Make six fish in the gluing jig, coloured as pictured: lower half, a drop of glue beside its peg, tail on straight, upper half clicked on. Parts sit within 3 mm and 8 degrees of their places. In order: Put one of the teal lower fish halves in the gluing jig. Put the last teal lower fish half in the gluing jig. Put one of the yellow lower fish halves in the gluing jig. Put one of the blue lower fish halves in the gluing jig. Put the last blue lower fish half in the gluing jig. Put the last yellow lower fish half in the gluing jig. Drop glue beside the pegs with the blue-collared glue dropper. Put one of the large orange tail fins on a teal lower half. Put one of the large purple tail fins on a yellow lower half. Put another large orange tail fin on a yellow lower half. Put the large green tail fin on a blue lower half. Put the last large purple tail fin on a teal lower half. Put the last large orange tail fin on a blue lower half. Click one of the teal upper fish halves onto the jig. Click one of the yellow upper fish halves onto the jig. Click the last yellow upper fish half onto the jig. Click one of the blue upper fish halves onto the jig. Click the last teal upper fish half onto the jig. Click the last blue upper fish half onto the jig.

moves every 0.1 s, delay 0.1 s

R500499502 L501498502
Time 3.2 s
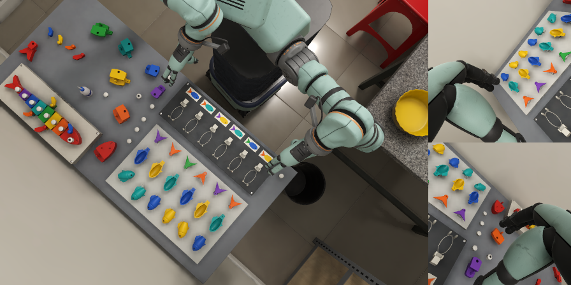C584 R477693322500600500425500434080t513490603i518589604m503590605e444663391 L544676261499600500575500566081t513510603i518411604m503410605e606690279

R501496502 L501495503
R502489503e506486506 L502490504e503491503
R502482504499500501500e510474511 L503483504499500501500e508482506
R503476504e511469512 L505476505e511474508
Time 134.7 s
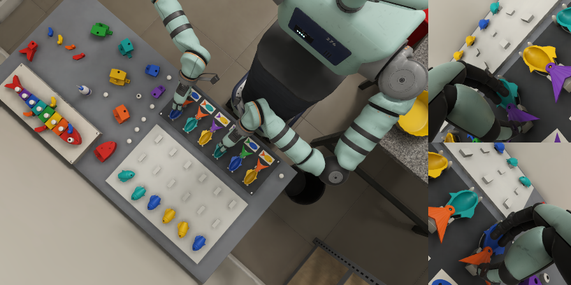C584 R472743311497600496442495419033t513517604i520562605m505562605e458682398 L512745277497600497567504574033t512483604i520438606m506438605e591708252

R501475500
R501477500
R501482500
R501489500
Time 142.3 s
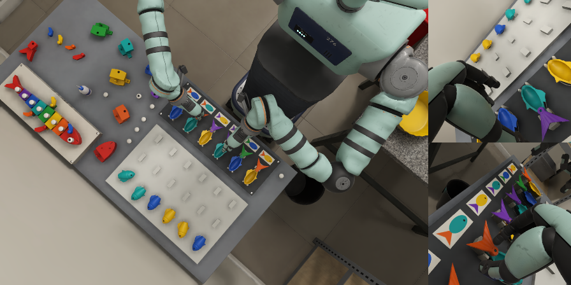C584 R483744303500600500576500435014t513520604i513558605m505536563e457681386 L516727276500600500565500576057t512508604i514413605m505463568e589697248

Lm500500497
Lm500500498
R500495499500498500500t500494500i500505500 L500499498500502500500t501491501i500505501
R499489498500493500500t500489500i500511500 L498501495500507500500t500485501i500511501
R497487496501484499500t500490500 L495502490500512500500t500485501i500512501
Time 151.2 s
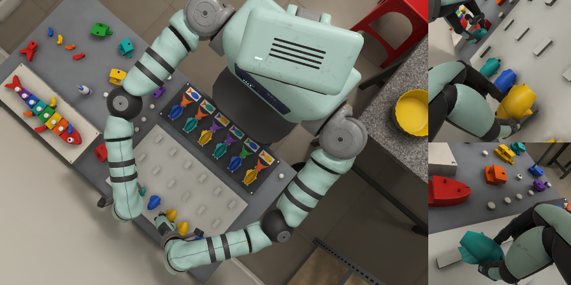C584 R430740247474596493515511598014t513520604i513557605m505537555e442678296 L463740209500600499576500435015t513481604i513443605m505463556e547699213

R538498505493532503500m500501498 L536498514
R537499505494532503500 L537499515
R537499505496532502500 L537499515m500499498
R537499504497533501500 L536499514
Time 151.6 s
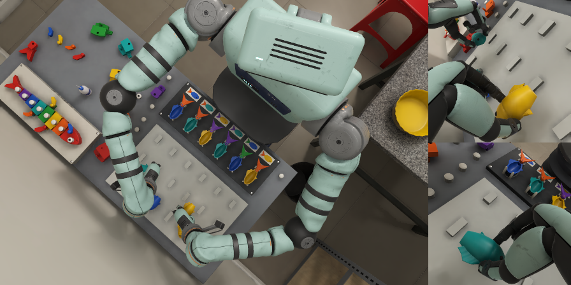C584 R446739249466594497558523578015t513520604i513557605m505538553e438675299 L478739215499600499576500435015t513481604i513443605m505463554e564704208

R537499503498534501500 L535499514
R536499504500534500500 L536499514
R536499504501534498500 L536499514501501499500
R535499504500534496500e495500506 L536499515
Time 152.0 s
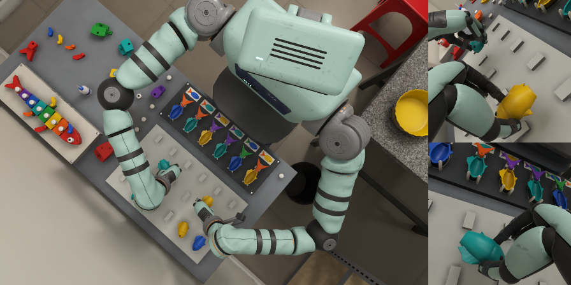C584 R462739251467594513588525540015t513520604i513557605m505538553e437674300 L494739221499600499576500435016t513481604i513443605m505462552e580705206

R534498504500535494500e492500510 L536499515
R534498504500536492500 L535499514
R534499504499536492500 L534500514
R534499505497536491500 L532499513
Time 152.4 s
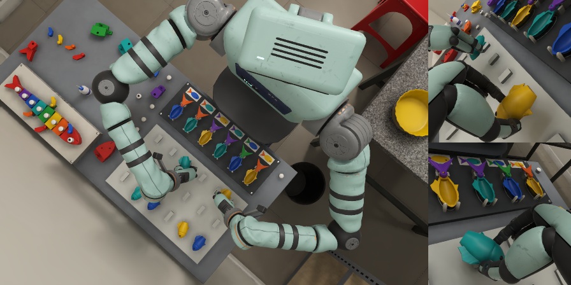C584 R478739253486595526598517489015t513520604i513557605m505538553e433674304 L509739227500600500575500434016t513481604i513443605m505462552e595704207

R533499506496536490500 L528499511
R529499505495532491500e488500519 L521499509
R523499504495526493500 L515499507
R514499503497515495500 L508499504
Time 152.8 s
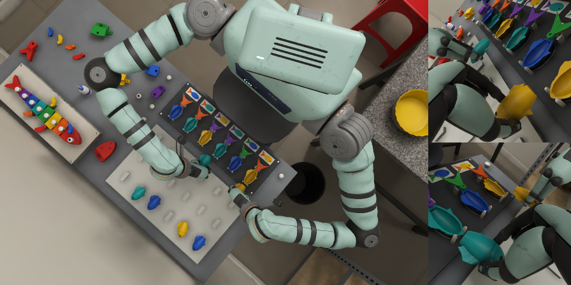C584 R492739255510597522582504443015t513520604i513557605m505538553e427674313 L520740232500600500575500434016t513481604i513443605m505462552e608702209

L503499501
R501499501499501499500
L500498501
hold
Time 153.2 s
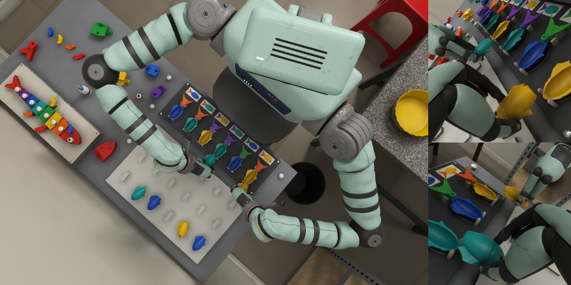C584 R494739255515597519577500436015t513520604i513557605m505538553e426674315 L522740232500600500575500434016t513481604i513443605m505462552e610701209

hold
hold
R499499501
L499499502
hold
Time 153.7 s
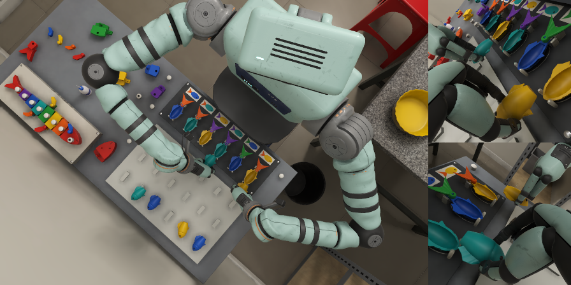C584 R494739255515597518577500436015t513520604i513557605m505538553e426674315 L522740232500600500575500434016t513481604i513443605m505462552e610701209

hold
hold
B498500500
B492501500
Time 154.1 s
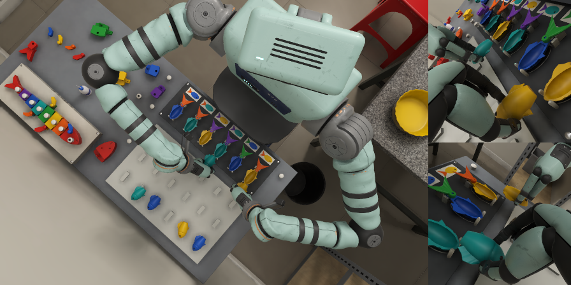C584 R494740255515597518577500436015t513520604i513557605m505538553e426674315 L521740232500600500575500434016t513481604i513443605m505462552e609701209

B488501500
B491501500
hold
hold
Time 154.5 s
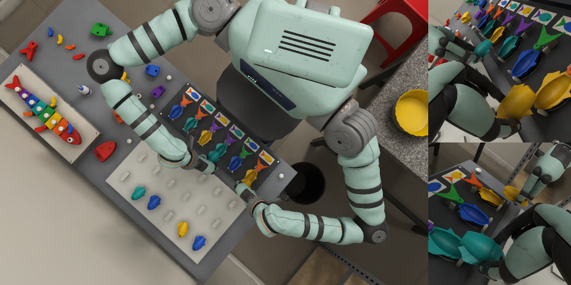C584 R498739258515597518577500436015t513520604i513557605m505538553e429674318 L525739235500600500575500434016t513481604i513443605m505462552e612701212

hold
Lt502486496
hold
hold
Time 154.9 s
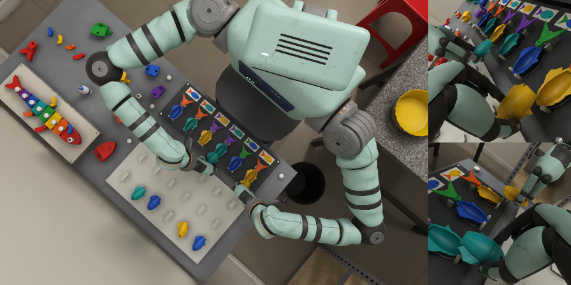C584 R496740257516597519577500436015t513520604i513557605m505538553e429674317 L524740234500600500575500434015t513481604i513443605m505462552e612701212

hold
hold
hold
R506501508 L505501508
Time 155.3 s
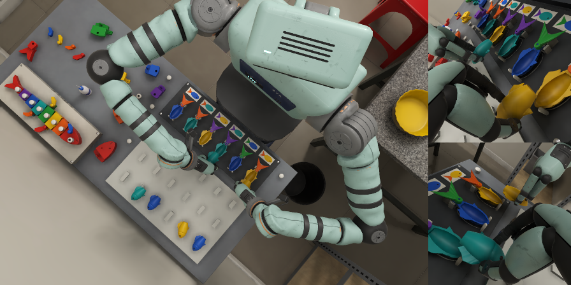C584 R497739258515597518577500436015t513520604i513557605m505538553e429674318 L524740235500600500575500434015t514481604i513443605m505462552e612701212

R513504515500501500500 L512503516500501500500
R517508519500501501500 L516507520501501501500
R517511520500501501500 L516511520501501501500
R511512513 L510511513
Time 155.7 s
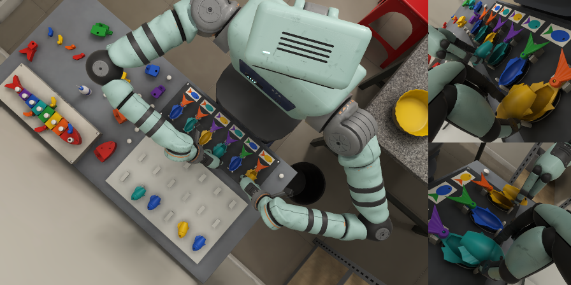C584 R502743264515597518576501435015t513520604i513557605m505538553e429673317 L529743241499600501575501434015t514481604i513443605m505462552e616702214

R503510504 L503509505
R499507501 L499507501
R500504501 L499504500
R501502501 L500502501
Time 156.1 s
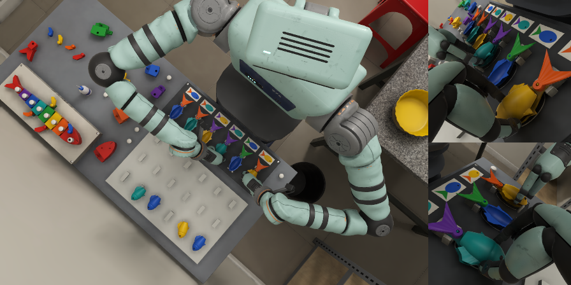C584 R504747266515597519576501435015t513520604i513557605m505538553e429676317 L531747243499600501574501433016t514481604i513444605m505462552e619705216

R500502501 L500501501
R500501501
hold
hold
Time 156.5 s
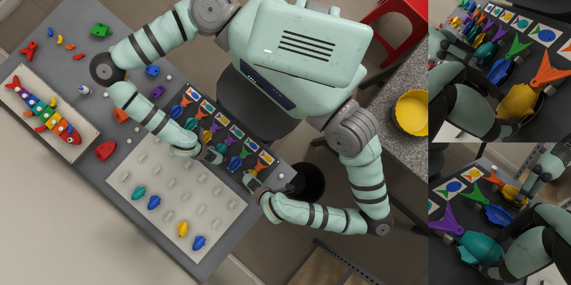C584 R504748266515597518576501435015t513520604i513557605m505538553e429677317 L531747243499600501574501433016t514481604i513444605m505462552e619705217

Rt500507499i501494499 Lt500493499i501507499
Rt499500500i500499500 L500500501499500501500t499500500i500500501
R500500501501500500500t500499500i500501500 Lt500501500i500499500
R500499501t500499500i500502500 L500498501t500501500i500499500
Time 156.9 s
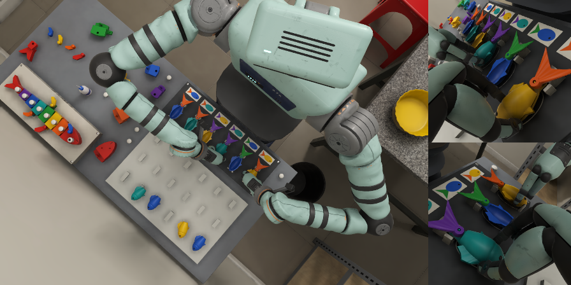C584 R504748266515597519576501435016t513519605i513558606m505538553e429677317 L531748243498600500574501433018t514482604i513442606m505462552e619705217

R500495501t500498500i500502500 L500495501t500502500i500498499
R500492501t500497500i500503500 L500493501t500503500i500498500
R500490501t500496500i500505500m500499503 L500490501t499504500i500495500m500501504
R501489502m500499506 L500489501t499502500m500502506
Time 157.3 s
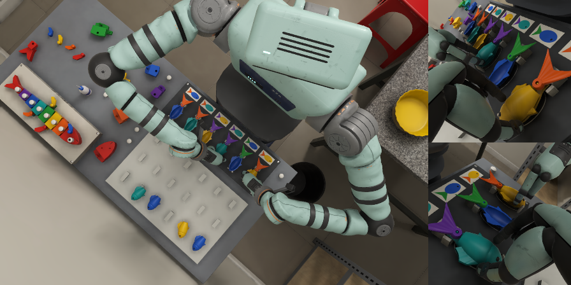C584 R504746265515597519576501435020t513516605i513561606m505538553e429676317 L531746243498600500574501433021t514485604i513440605m505462552e619705216

Rm500499506 L500492501t499501500m500501507
R500497501m500500505 Lt499500500i499498500m500500505
Rt499500500m500500504 Lm500500504
hold
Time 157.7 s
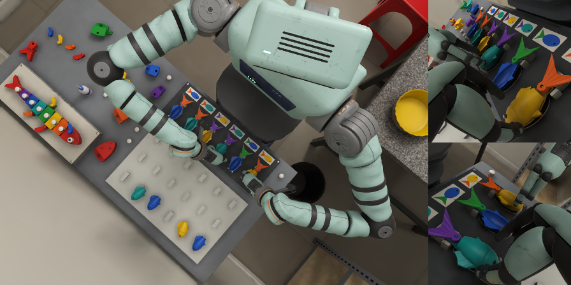C584 R504744266515597519576501435024t513514605i513564606m505536560e429674317 L531744243498600500574501433024t513486604i513436606m505464560e619703215

Rt500504500i500496500m500500502 L501499502t499497500i500504500m500500502
R501498503t500509500i500491500 L502499503t499491500i500510500
R503498504t500505500i500494500 L503498504t500488500i501511500
R503499504t501510498i501490498m500500499 L503498504t501492499i501509498m500500499
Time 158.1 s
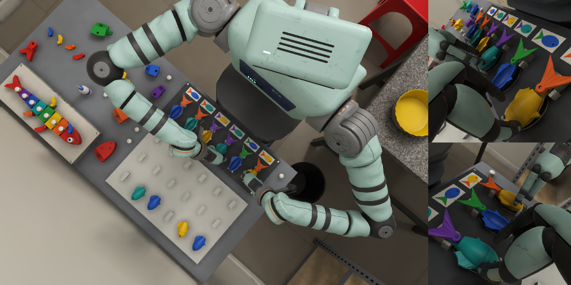C584 R504744266515597519576501435016t513519605i513559606m505536562e429674317 L531744243498600500574502433016t512481604i513442606m505464562e619703216

R503499504t500502500i500497500m500501500 L503499504t500501500i500503499m500499500
R502500504t499503500i499496500 L502500503t500498500i500501500
Rt499502501m500500501 L501500502
R501501502t500503499i500495499 L501501502
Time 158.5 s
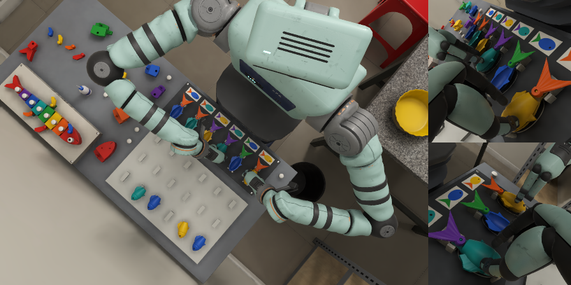C584 R505744267515597519576501435009t513524604i513553605m505537562e429674317 L532744244498600500574502433009t513476604i513447605m505463562e620702216

R501503501t502515496i503485495m500500498 L501502501t501490497i501510497m500500499
R501505501t500501500i500501500m500500499 L500504501t500499500i500501500m500501500
R501506502t500499500i500501500 L500506501t500497499i500504499
R501508503t500503499i500497499 L500508501t500496499i500505499m500500498
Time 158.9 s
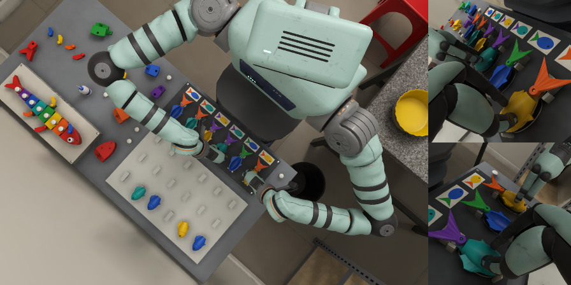C584 R505745267515597519576501435005t513526604i514550605m505537561e429674317 L532745245498600500574502433005t513474604i513449605m505463562e620703217

R500510503t500506499i500494499m500500497 L500510500m500500497
R500511503 L500511500
Lt501494499m500500497
R500512502m500500497 L500511499
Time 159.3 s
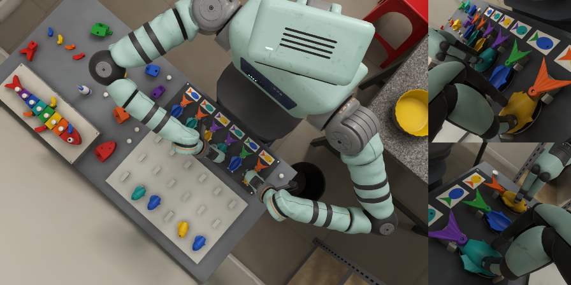C584 R506745267515597518576501435005t512525604i513550605m505537559e429675317 L532745245498600500574502433006t512475604i513449605m505463560e620704217

hold
Rt501505499i501496499m500500497
Rt500504499i500497499m500500499
R500511503t500503499i500498499
R499507502t500499500i500503500m500500502 L500506498t501499500i500499500m500500501e500507504
R499502502t500490501i499512501m500501503 L500501499t501509501i500489501m500500502
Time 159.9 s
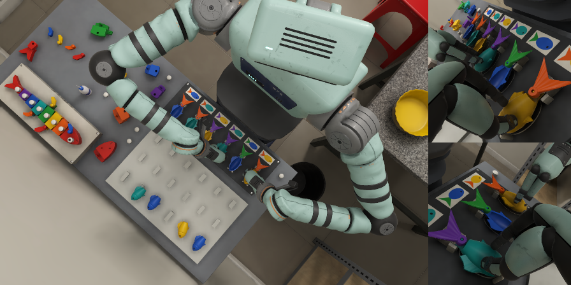C584 R506745267515597518576501435006t513525604i513550605m505537556e429675317 L532745245498600500574501433007t512475604i513449605m505463558e620704217

R499497501t500484501i499518501m500501504 L500497499t501516501i500482500
R499491500t500484500i500517500 L499491499t501517501i500482500m500500502
R497484499499500500500t500491499i500510499 L496485498500499500500t500510500i500490500m500500503
R492482496i500503500m500499503 L491483495500497500500i500497500
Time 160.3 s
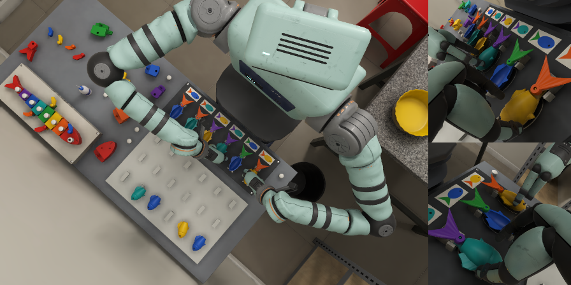C584 R505744267515597519576501435027t513512605i512567606m506538560e429674317 L532744244499600501574501433027t513488605i513433605m505463560e620703216

R479488486498500501500t500499500m500499502 L478488485500495500500t500501500
R466495475497500502500 L466496473500493499500
R459499469496500503500e499505502 L459499468500492499500
R457499467496500503500 L457499467500492500500
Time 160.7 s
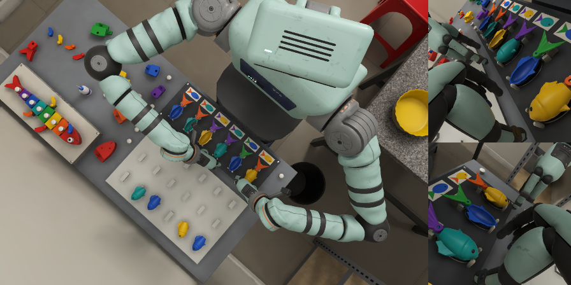C584 R496739260513598516576501435032t513508604i512570606m506537562e428673320 L523740237499600501579501439033t513492605i513430605m505463562e612702212

R458498467496500503500 L457499466499491500500
R458499469496500503500 L457499467499491500500
R457499469496500504500 L457499467499491500500e459505498
R458500468496500504500 L458499466499491500500e458504500
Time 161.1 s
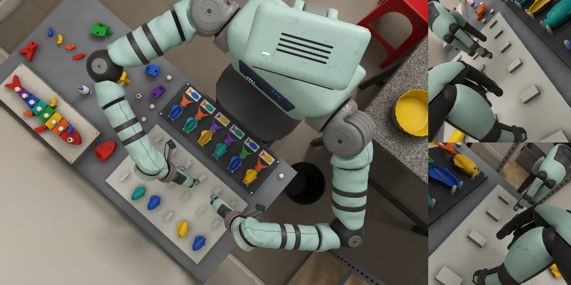C584 R477739244510599511576500435032t513508604i512570606m506537562e428676319 L504740221501600502586500449033t513492605i513430605m505463562e595704208

R458500467496500504500 L457499466499491500500
R458499467496500504500 L457499466499491501500
R458499468495500504500 L458499467499491501500
R461500470496500503500 L462500470499492500500
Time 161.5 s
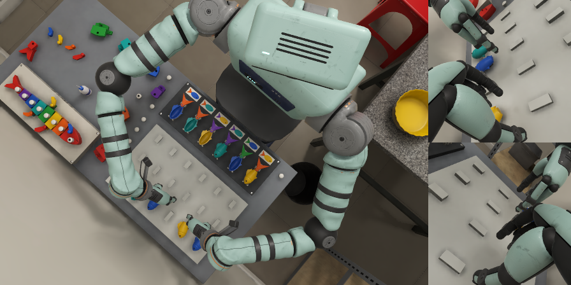C584 R458739229505600506576500435032t513508604i512570606m506537562e433681311 L485740206501600502592500461033t513492605i513430605m505463562e576704208

R472506479497501503500 L472506478499494500500
R485511488497501503500 L484511487499495501500
R494508495 L493508495
hold
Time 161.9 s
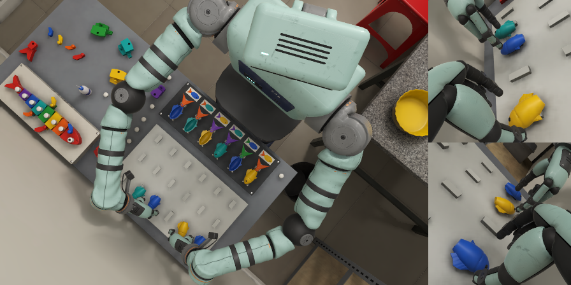C584 R445742219502600501576499435032t513508604i512570606m506537562e443685301 L472743196501600503595500470033t513492605i513430605m505463562e562702211

R501499502500500501500
hold
R501499502
hold
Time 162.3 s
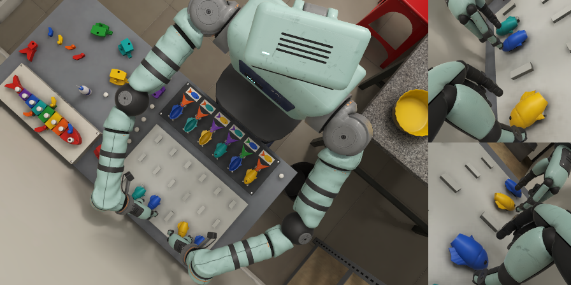C584 R444743218501600501576500435032t513508604i512570606m506537562e444685300 L472744195501600502596500470033t513492605i513430605m505463562e561702211

hold
R502498503
hold
R502499503
hold
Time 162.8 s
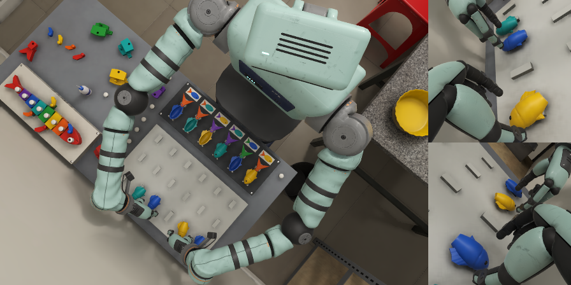C584 R444743218501600501576500435032t513508604i512570606m506537562e444685300 L472744195501600502596500470033t513492605i513430605m505463562e561702211

hold
hold
R502506502t500505500i500496500 L501505502499500500500t500496500i500505500
R503513502499501501500 L502512502498500501500
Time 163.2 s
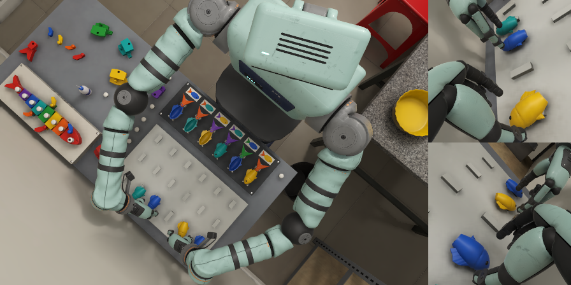C584 R444744219501600501576500435032t513508604i512570606m506537562e443686300 L472744195501600502596500470032t513491605i513430605m505463562e561702211

R503513501t500505500i500496500 L502513502t500496500i500505500
R501510502t500504500i500495500 L501510502t500496500i500505500
R501507502t500504500i500494500 L501506501t500496500i500505500
R502503502t500504500i500494500 L501503501t500496500i500506500
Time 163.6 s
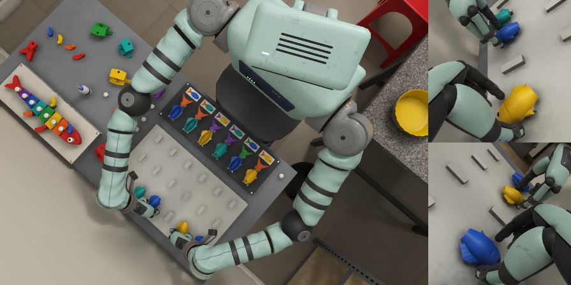C584 R445750218500600500576500435023t513514605i512564606m506537562e445689300 L472750195500600500596500470024t513487605i513437606m505463562e562705212

Rt500504500i500493500 Lt500495500i500506500
Rt500504500i500493500 Lt500495500i500506500
Rt500504500i501493500 Lt500495500i500506500
Rt500503499i501495498 Lt500496499i500505499
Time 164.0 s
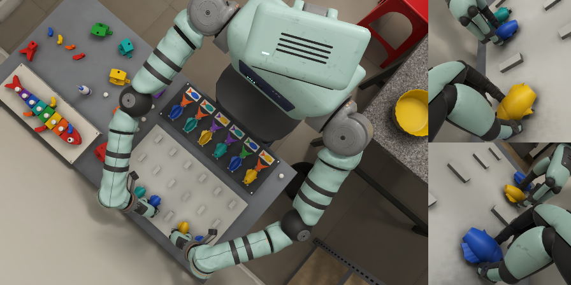C584 R445751218500600500576500435017t513517605i512558606m506537562e445690300 L472750195500600500596500470017t513483605i513442606m505463562e562706213

Rt500509498i501491497m500500498 Lt500491498i501509497m500500498
R501497502t501514497i502487496m500500497 L500497501t501486496i502514495m500500497
R501489502t501515497 L500490501
R501480503t501515497i502487496m500500497 L501481503t501485496i502514496m500500497
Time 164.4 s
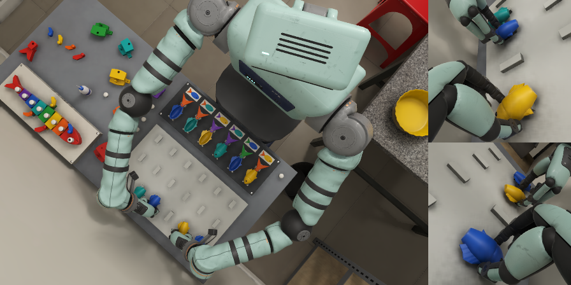C584 R445750218500600500576500435016t513518604i513556605m506537560e445690300 L472750195500600500596500470016t513482604i513444605m505463560e562705213

R502474510i501486496 L503474510499502500500
R503472520m500500497 L504473520500505500500m500500497
R506481535 L505482534500506500500
R508492546 L507494545500507499500
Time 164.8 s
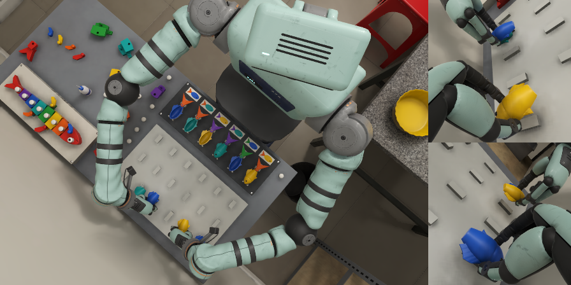C584 R446740224500600500576500434015t513518605i512556605m506537557e437684307 L473740201499600500594500466015t513481604i513444605m506463557e564702210

R508498551m500500498e475494546 L508499549500508499500m500500498
R509499551e480492545 L508499550500508500500
R509499551 L509499550501507500500
R509499551m500500498 L509499550501507500500m500499498
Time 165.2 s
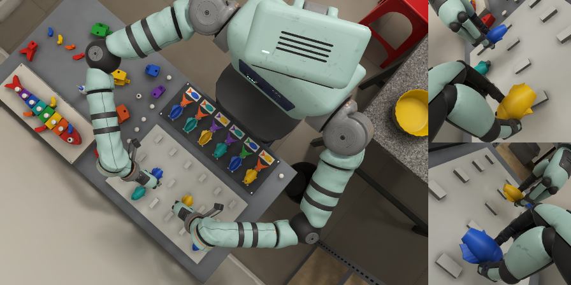C584 R449739246500600499575500434015t513518605i512556605m506537555e425680328 L476740223500600499590499456015t513481604i513444605m506463555e568705211

R509499550500499500500 L508499550501508500500
R508500550 L508500550501508500500
R508499550 L509499550500508500500
R509499550 L509499549500508500500
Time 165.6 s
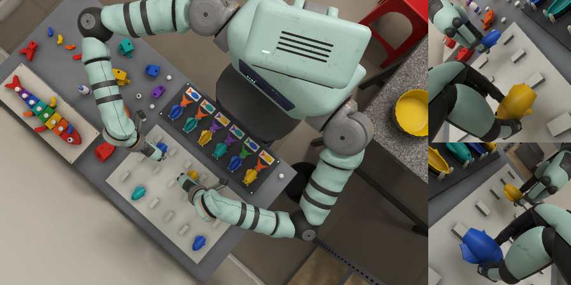C584 R452739268499600499576500435015t513518605i512556605m506537553e420677348 L479740244500600499584500446016t513481604i513444605m506462553e568708212

R509499548 L508499547500507500500
R508499544e504486536 L508499543500506499500
R506500536 L507499534501505499500
R505500525 L505499525501504500500
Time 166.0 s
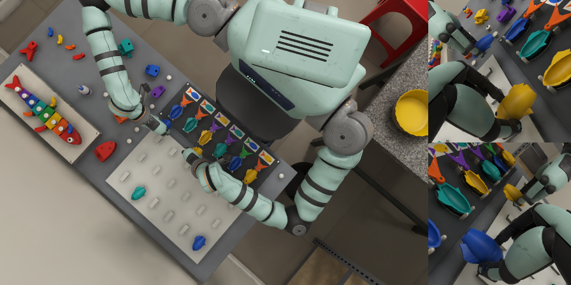C584 R455739288499600499576500435015t513518605i512556605m506537553e421672367 L482740264500600498578499438016t513481604i513444605m506462553e563710215

R503499513 L503499513e496505506
hold
hold
hold
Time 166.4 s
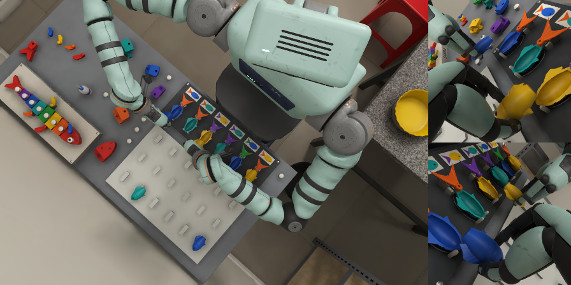C584 R456739293500600499576500435015t513518605i512556605m506537553e422669373 L483740269500600499577499436016t513481604i513444605m506462553e561712217

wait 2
L502498500
R502498499
hold
R501499499
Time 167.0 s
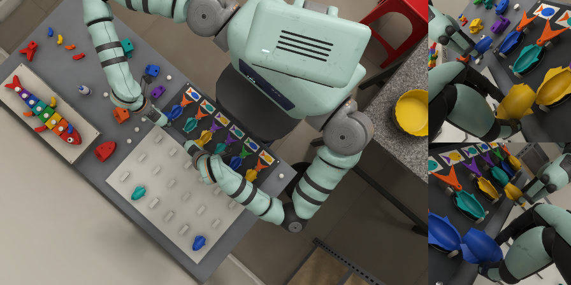C584 R456739292500600499576500435015t513518605i512556605m506537553e422669372 L483740269500600499577499436016t513481604i513444605m506462553e561712217

hold
hold
R508501508501500500500 L507500508501501500500
R515504515502501499500 L514503516501502500500
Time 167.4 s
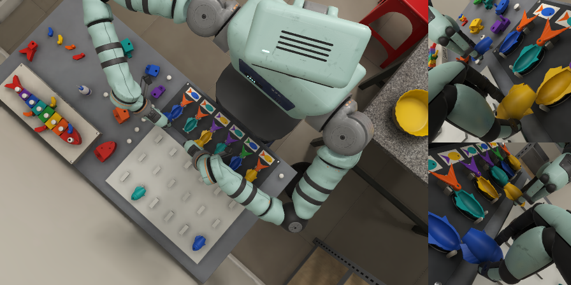C584 R456739292500600499576500435015t513518605i512556605m506537553e422670372 L483740269500600499577499436016t513481604i513444605m506462553e561712217

R518508519502501499500 L517507520501502500500
R518512519503501499500 L517510521501502500500
R512512512 L511510514
R505510504 L505509504
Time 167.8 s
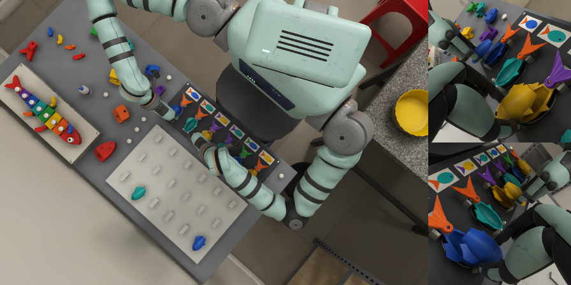C584 R462744300501600503575501434015t513518605i512556605m506537553e423670376 L489743277500600500575500434016t513481604i513444605m506462553e563715219

R501507500 L501507500
R501505500 L501505500
R502502500 L501502500501500500500
R502500500 L501501500
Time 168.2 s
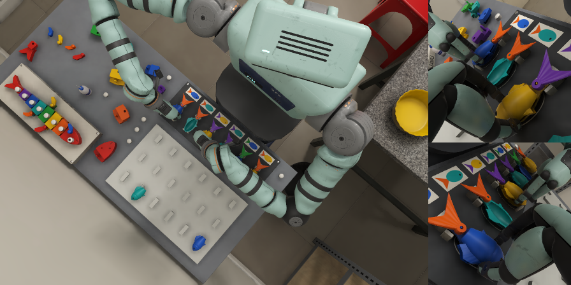C584 R463748301502600503575501434015t513518605i512556605m506537553e423672375 L490747278500600501575500433016t513481604i513444605m506462553e564718220

R501500500
hold
hold
hold
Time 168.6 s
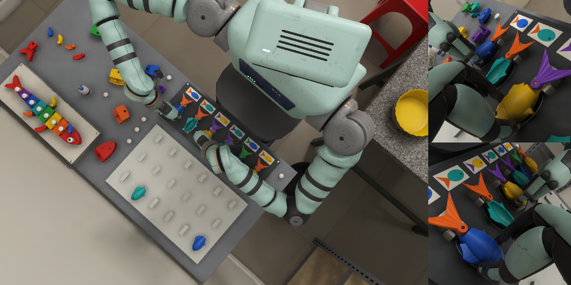C584 R463748301502600503575501434015t513518605i512556605m506537553e423673375 L490748278500600501575501433016t513481604i513444605m506462553e565718220

Rt501511498i501490498m500501500 L502499500499500501500t500490498i502511497
R501499500501500500500t500504499i500497499m500501500 Lt500496499i501504499
Rt500499500i500501500m500499500 L501498500t500501500i500499500
R501498500t500498500m500499500 L501497500t500501500
